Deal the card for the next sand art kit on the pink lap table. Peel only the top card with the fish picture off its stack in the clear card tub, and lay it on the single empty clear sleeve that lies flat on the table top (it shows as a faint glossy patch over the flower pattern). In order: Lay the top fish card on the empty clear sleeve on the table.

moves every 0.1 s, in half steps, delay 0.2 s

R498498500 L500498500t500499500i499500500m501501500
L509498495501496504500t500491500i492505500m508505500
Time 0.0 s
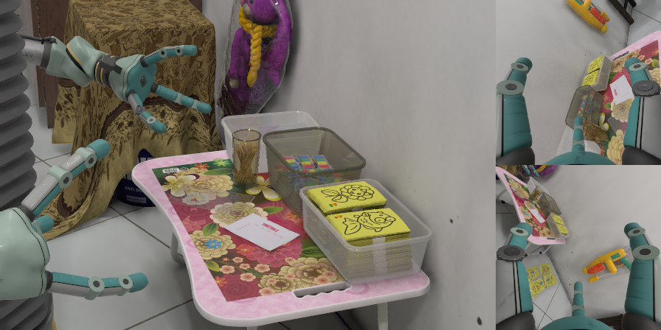C525 R462606443560507580575461447142t500418647i571541647m429541647e358587394 L477627595586507449451543424142t500582647i571459647m429459647e365598604

L522500485503492508500t500488500i490506500m510506500
L544504470506484515500t500489500i490506500m510506500
L567506455507478523500t500492500i491505500m509505500
L572506452507476525500t500494500i490506500m510505500
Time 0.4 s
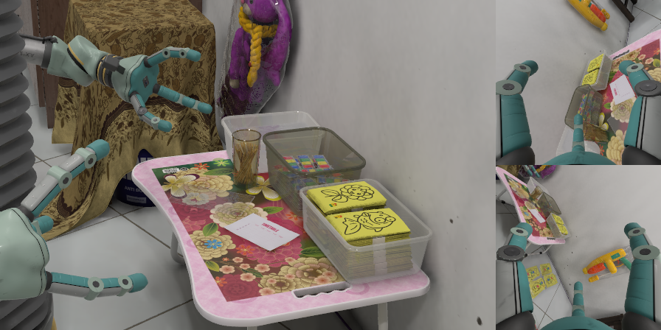C525 R462606443560507580575461447142t500418647i571541647m429541647e358587394 L481628593587511452452542423125t500571647i561465647m439465647e365598605

L567502457507478521500t500495500m508504500
L556500464506480517500t500495500i497502500m504502500
L550496467506482513500t500495500m499500500
L550498467506482513500t500493501i485508500m515509500
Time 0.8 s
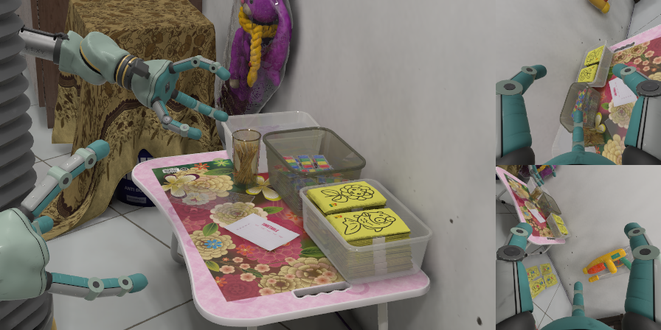C525 R462606443560507580575461447142t500418647i571541647m429541647e358587394 L492630585590524464457540419107t500564647i552470647m448470647e373594614

L556502464506478517500t500498500i498501500m501501500
L564508461507476523500t500498500i496502500m504502500
L573510458510472527500t500500499i506497499m494497499e653476512
L581512455512470531500e629516471
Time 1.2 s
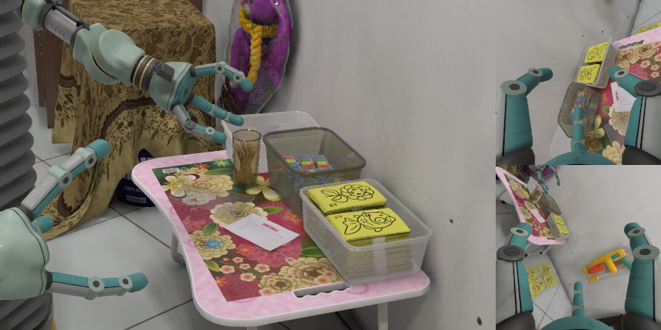C525 R462606443560507580575461447142t500418647i571541647m429541647e358587394 L502630579591533474462538415096t500559647i547473647m453473647e396580631

L588510448512468533500e611550437
L593510441513468535500
L594514435511468535500
L596518435511468535500
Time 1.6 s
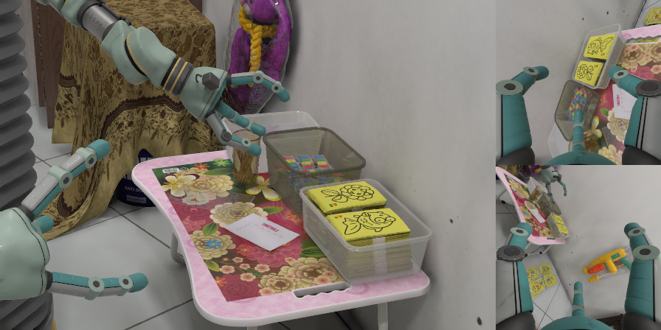C525 R462606443560507580575461447142t500418647i571541647m429541647e358587394 L516633572587549493471538412101t500558647i551471646m449471646e416586624

L591528438511468535500
L583538443508470533500e602546358
L570546450508472529500e589532365
L559546460507476523500e575518381
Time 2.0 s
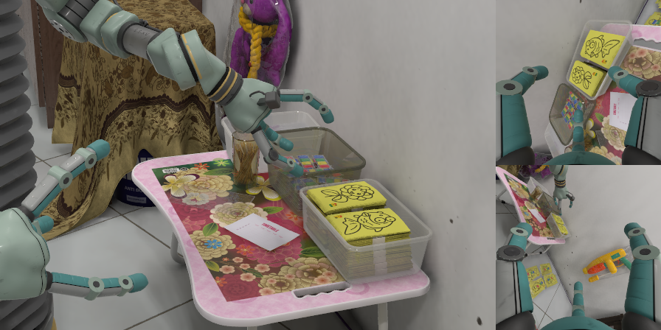C525 R462606443560507580575461447142t500418647i571541647m429541647e358587394 L531638562576565511480539410101t500558647i551471646m449471646e433596602

L544540470507480519500
L533530477504486514500
L520518485503490510500
hold
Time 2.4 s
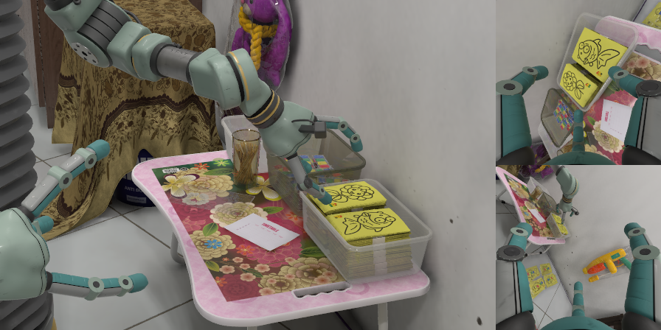C525 R462606443560507580575461447142t500418647i571541647m429541647e358587394 L539646557565573522486540409101t500558647i551471646m449471646e444598585

hold
L500498500
hold
hold
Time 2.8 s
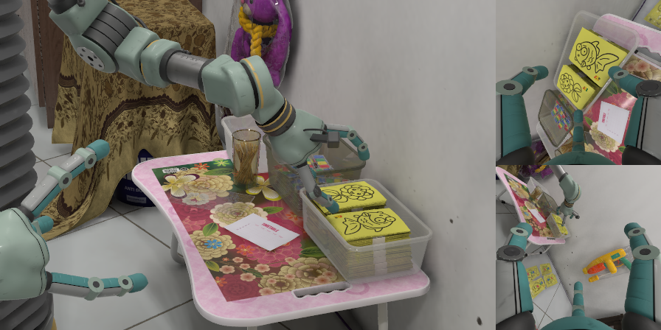C525 R462606443560507580575461447142t500418647i571541647m429541647e358587394 L541647556563574524487540409101t500558647i551471646m449471646e446598582

hold
hold
L498496500
hold
L498494500
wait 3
L507510507
L516522514
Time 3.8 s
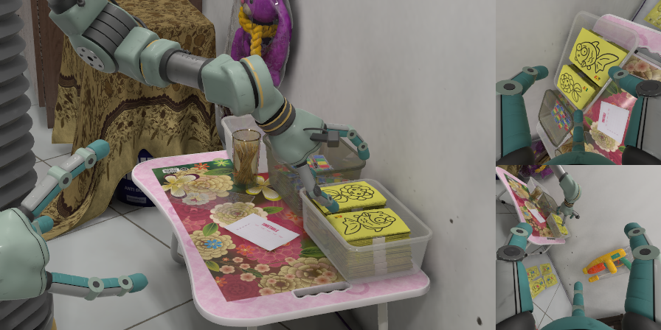C525 R462606443560507580575461447142t500418647i571541647m429541647e358587394 L541647556563574524487540409101t500558647i551471646m449471646e446598582

L523532521
L525534523
L523530519500498500500
L518522516
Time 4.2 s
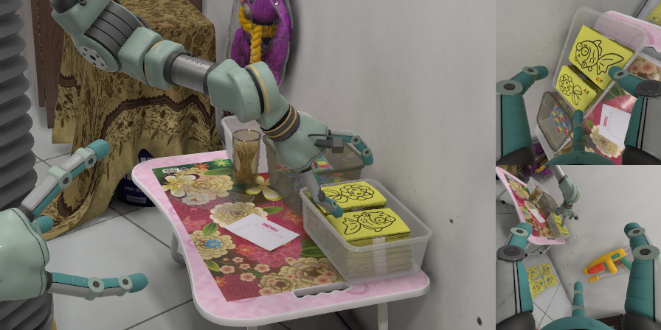C525 R462606443560507580575461447142t500418647i571541647m429541647e358587394 L544651559563574524487541409101t500558647i551471646m449471646e448597581

hold
hold
L500498500
hold
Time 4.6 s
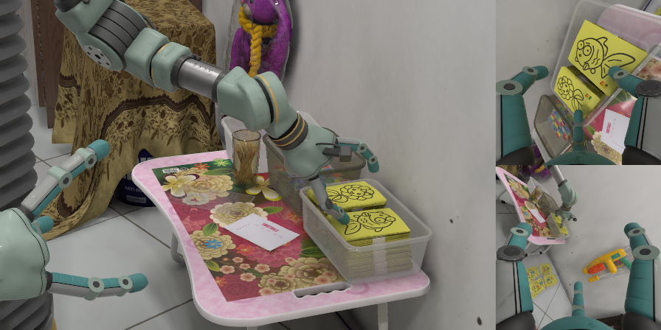C525 R462606443560507580575461447142t500418647i571541647m429541647e358587394 L546655560563574525488541409101t500558647i551471646m449471646e449596580

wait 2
L500498500
L500500500
L500502500
L498502500
L498502500
L498502500
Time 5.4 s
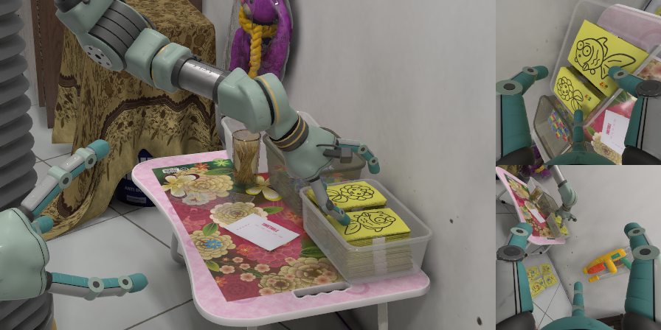C525 R462606443560507580575461447142t500418647i571541647m429541647e358587394 L546655560563574525488541409101t500558647i551471646m449471646e449596579

L498502500
L498502500
L498502500
L498504500
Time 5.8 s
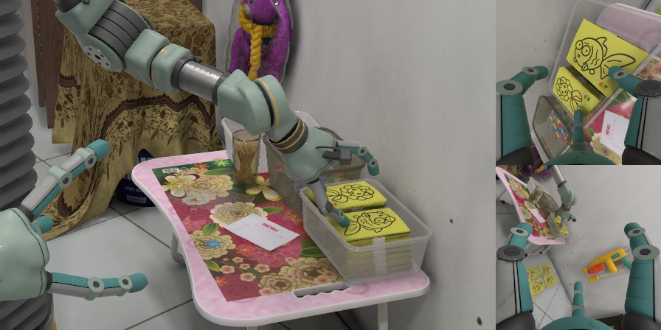C525 R462606443560507580575461447142t500418647i571541647m429541647e358587394 L546656560563574525488541409101t500558647i551471646m449471646e449597579

Lt500501500
L500504500
L498496502
Lt500502500
L498496502t500503500
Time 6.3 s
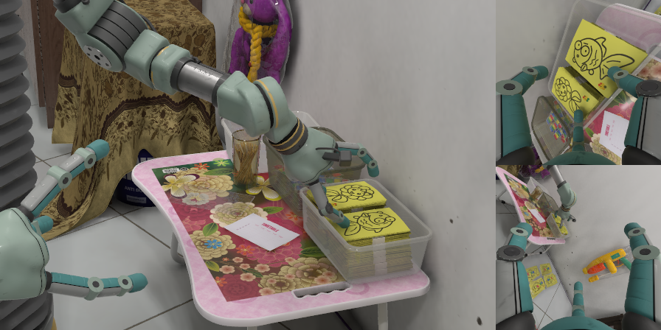C525 R462606443560507580575461447142t500418647i571541647m429541647e358587394 L546657560563574525488540409100t500557646i551471646m449471646e449597579

hold
L500498500500500500500
hold
Lt500502500
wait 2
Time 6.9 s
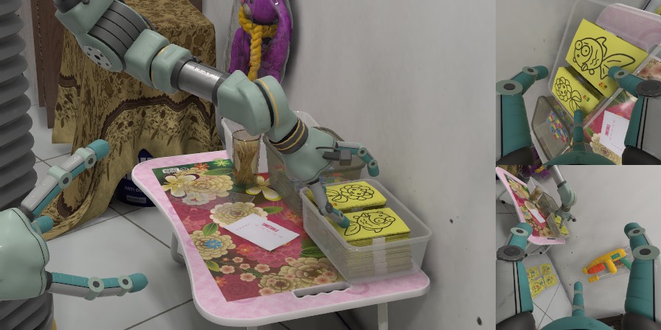C525 R462606443560507580575461447142t500418647i571541647m429541647e358587394 L546656560563574524488540409101t500559647i551471646m449471646e449597579

Lt500503500
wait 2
L504498501
L508498503
L515498506
L519498508
L521498509
L521498509
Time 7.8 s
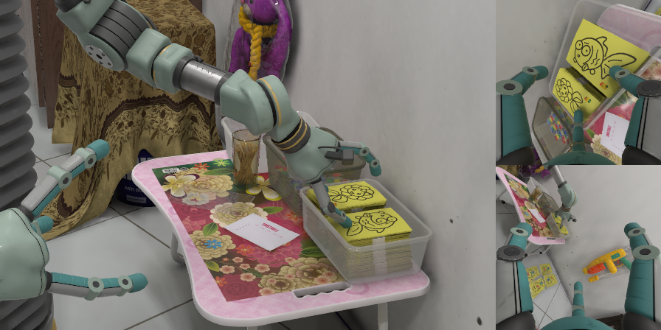C525 R462606443560507580575461447142t500418647i571541647m429541647e358587394 L548656561563574524488540409102t500560646i551471646m449471646e451596578

L515494506t500500501
L508492503
hold
Lt500499500
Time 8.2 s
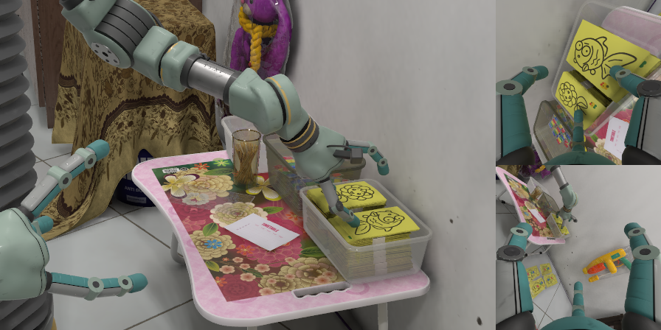C525 R462606443560507580575461447142t500418647i571541647m429541647e358587394 L551656562562574524488540409102t500560647i551471646m449471646e453594577

hold
hold
L498496500t500499499
hold
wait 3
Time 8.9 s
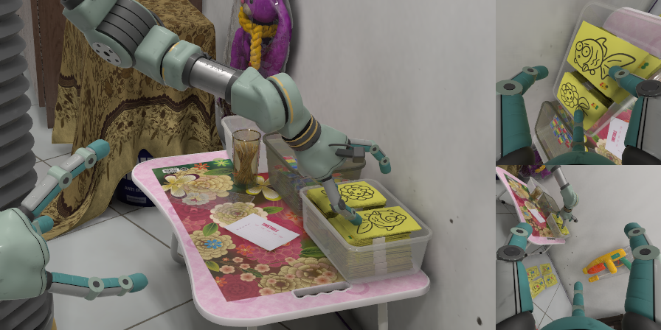C525 R462606443560507580575461447142t500418647i571541647m429541647e358587394 L551656562563574525488540409101t500559646i551471646m449471646e453594577

L496498499
L492498499
L488498498
L488498498
L487498496
L485498496
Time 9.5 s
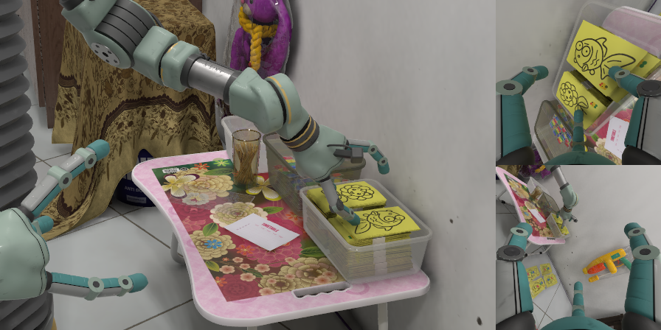C525 R462606443560507580575461447142t500418647i571541647m429541647e358587394 L550656562563574525488540409101t500559646i551471646m449471646e452595578

L485498496
L485498496
L488498498
L487498496
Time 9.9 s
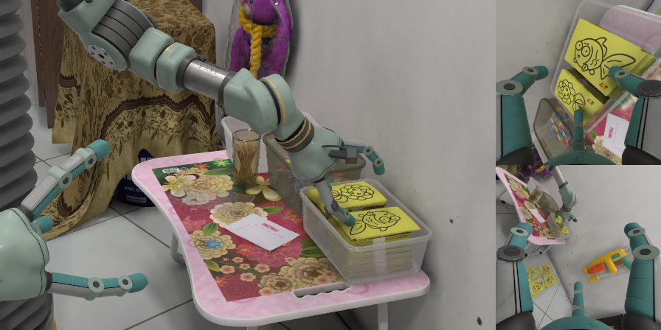C525 R462606443560507580575461447142t500418647i571541647m429541647e358587394 L548656561563574525488540409101t500559646i551471646m449471646e450596579

L488498498
L490498497
hold
hold
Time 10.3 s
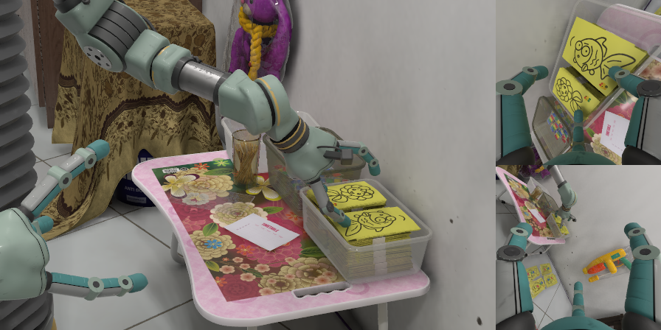C525 R462606443560507580575461447142t500418647i571541647m429541647e358587394 L546656560563574525488540409101t500559646i551471646m449471646e449597579

hold
L500486500498500502500
L501478496497500504500
L510476483492500513500
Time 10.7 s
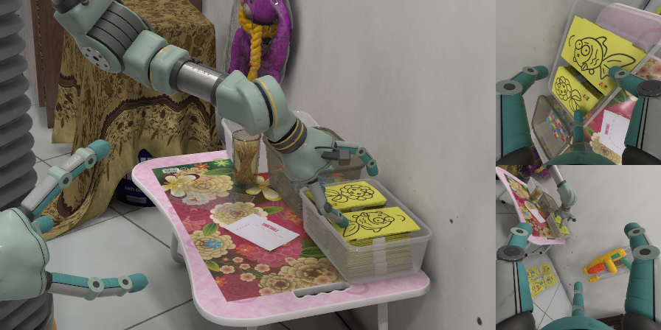C525 R462606443560507580575461447142t500418647i571541647m429541647e358587394 L546656560562574524488540409101t500559646i551471646m449471646e448597579

L516484468487500522500
L522494453481500527500
L522502451482498529500
L518510455483498524500
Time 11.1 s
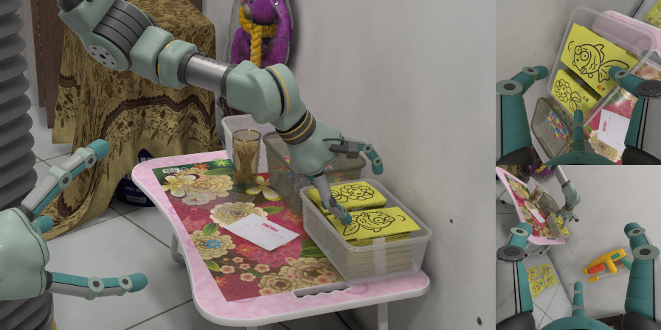C525 R462606443560507580575461447142t500418647i571541647m429541647e358587394 L548654555553583519484531406101t500559646i551471646m449471646e453594576

L514516466486500520500
L506522481
L503524492
L500522498
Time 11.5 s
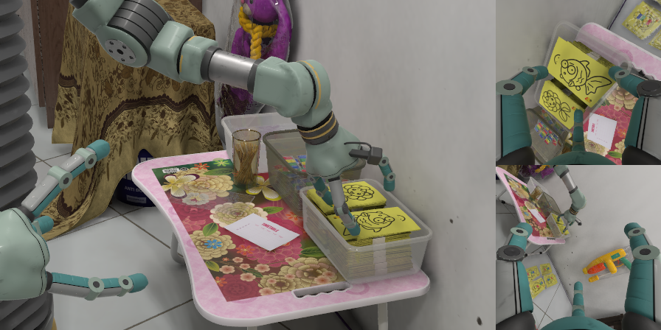C525 R462606443560507580575461447142t500418647i571541647m429541647e358587394 L550657550544589513481523405101t500559646i551471646m449471646e460590568

L498516500
L498508500
hold
L498500500
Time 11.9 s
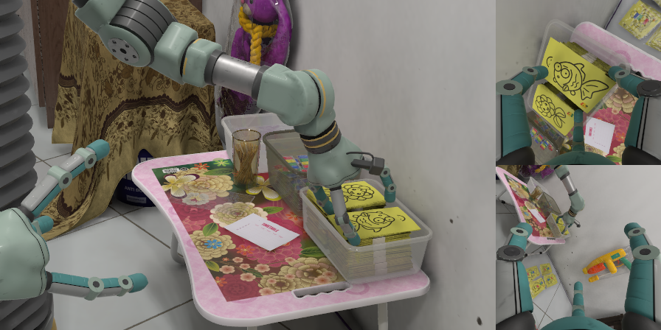C525 R462606443560507580575461447142t500418647i571541647m429541647e358587394 L550660549544589512481523404101t500559646i551471646m450471646e460590566

hold
hold
Lt500492500m506504500
hold
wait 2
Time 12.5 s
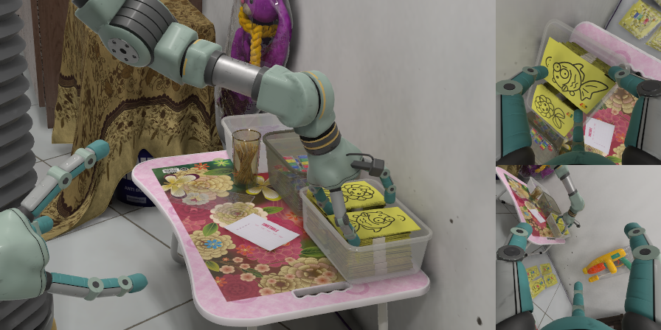C525 R462606443560507580575461447142t500418647i571541647m429541647e358587394 L550660549544589513481523404096t500555646i551471646m452472646e460590566

Lt500497500
hold
Lt500499500
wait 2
L500488500
L500476500
L502458502e506492513
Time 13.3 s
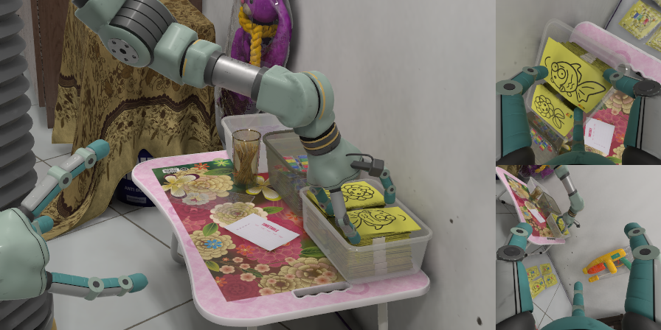C525 R462606443560507580575461447142t500418647i571541647m429541647e358587394 L550660549544589512481523404091t500551646i551471646m455474646e460590566

L502444502e506492517
L506430503e509488519
L508420503
L513418504
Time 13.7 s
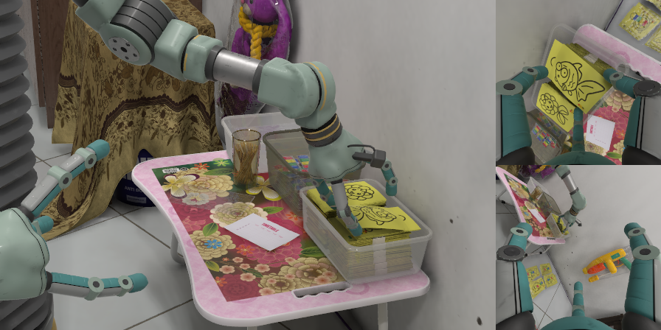C525 R462606443560507580575461447142t500418647i571541647m429541647e358587394 L551654549544589512481523404091t500551646i551471646m455474646e461589569

L515418504
L515426506
L513432504
L504436503
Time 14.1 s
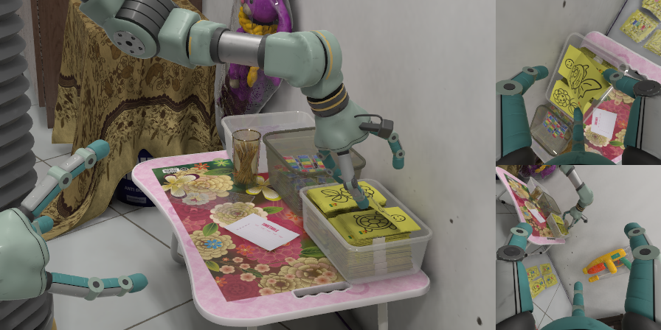C525 R462606443560507580575461447142t500418647i571541647m429541647e358587394 L553642550544589512481523404091t500551646i551471646m455474646e462587571

L492436503
L460448505500504498500
L425466510501508492500e447540559
L393486516502516486500
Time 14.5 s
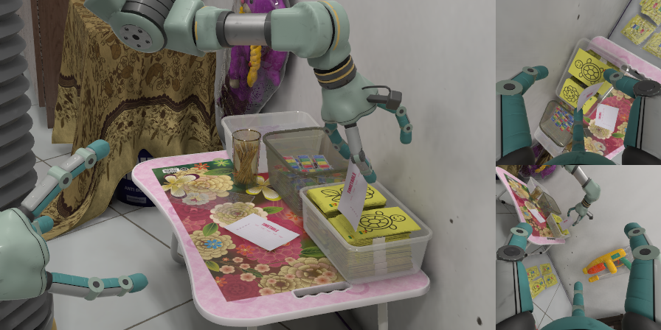C525 R462606443560507580575461447142t500418647i571541647m429541647e358587394 L554631551544589512481522404091t500551646i551471646m455474646e463586572

L378496522503522477500
L371506531505528473500
L372516541504530471500
L382528556504530471500e371498640
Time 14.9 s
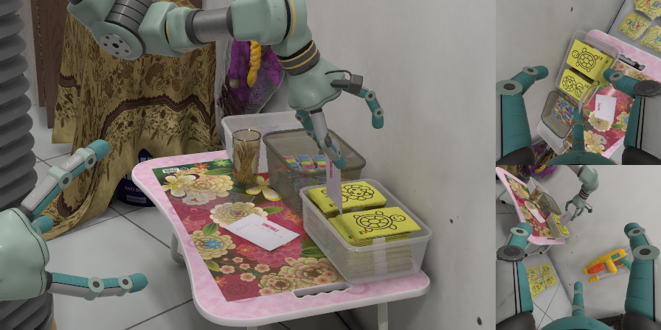C525 R462606443560507580575461447142t500418647i571541647m429541647e358587394 L538629553553585509475526407091t500551646i551471646m455474646e447595589

L394538568503530473500
L408546581502532486500
L419552587504534499500
L435554591503534510500
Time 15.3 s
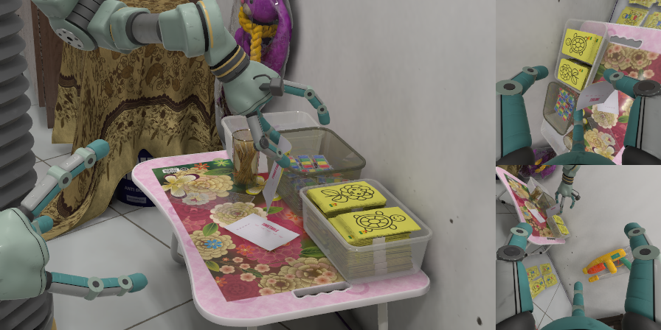C525 R462606443560507580575461447142t500418647i571541647m429541647e358587394 L519634562566575501464533412091t500551646i551471646m455474646e426593612

L451554591504534516500e486398597
L475550590502530518500
L499542585502528518500
L518532574502524516500
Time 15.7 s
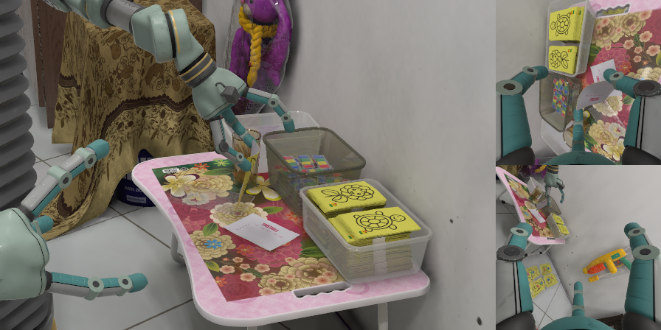C525 R462606443560507580575461447142t500418647i571541647m429541647e358587394 L509643577562578490447532422091t500551646i551471646m455474646e421578628

L531524567502520512500
L531516554501514508500
L530512546501508506500
L523508533
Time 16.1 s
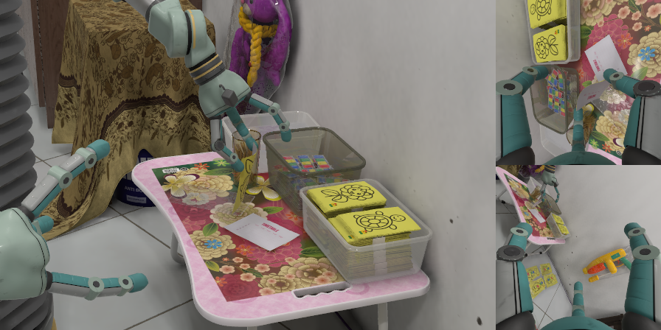C525 R462606443560507580575461447142t500418647i571541647m429541647e358587394 L511649588553583483434528430091t500551646i551471646m455474646e429566633

L518504526
L508502515
hold
hold
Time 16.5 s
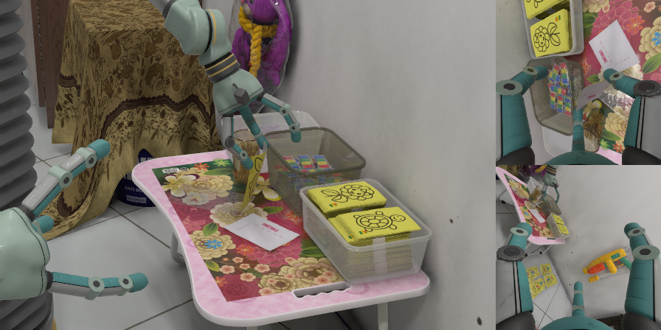C525 R462606443560507580575461447142t500418647i571541647m429541647e358587394 L515651594551584482432527432091t500551646i551471646m455474646e432564632

hold
hold
hold
L494502499
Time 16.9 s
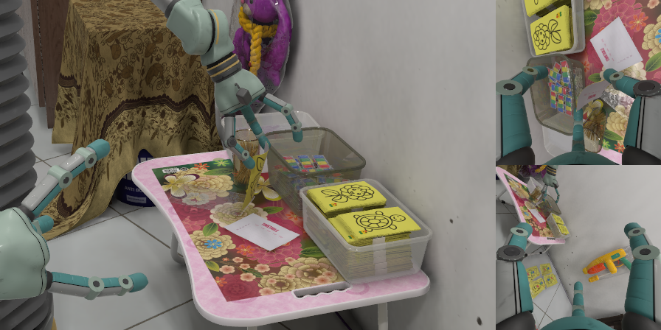C525 R462606443560507580575461447142t500418647i571541647m429541647e358587394 L515652595551584482432527432091t500551646i551471646m455474646e432564632

L488508500
L476512503
L467514508
L455510512
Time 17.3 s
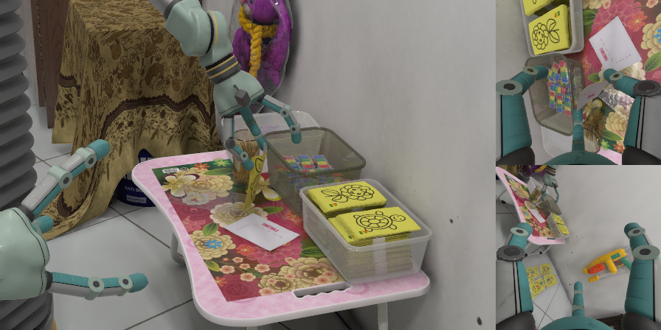C525 R462606443560507580575461447142t500418647i571541647m429541647e358587394 L514653595551584482432527432091t500551646i551471646m455474646e431564632

L446508515
L438504520
L432504521
L430510523499502496500
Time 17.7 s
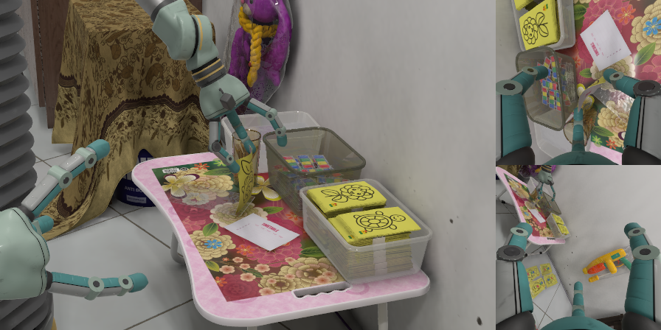C525 R462606443560507580575461447142t500418647i571541647m429541647e358587394 L506655597551584482432527432091t500551646i551471646m455474646e426563635

L433520525497502492500
L435528527496500488500
L439536526496500486500
L445540523496500484500
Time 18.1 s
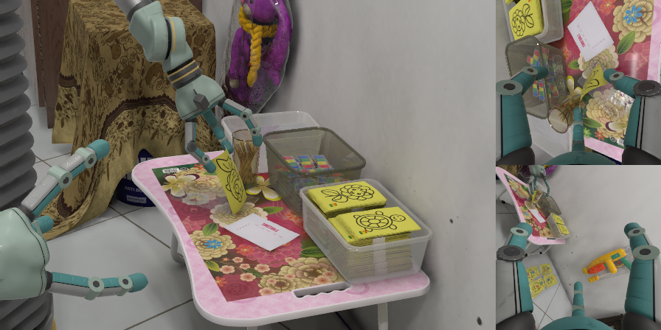C525 R462606443560507580575461447142t500418647i571541647m429541647e358587394 L495658601553582481432528432091t500551646i551471646m455474646e416564638

L452544520496500484500
L460544515496500486500
L467544512496500486500
L475542509496500488500
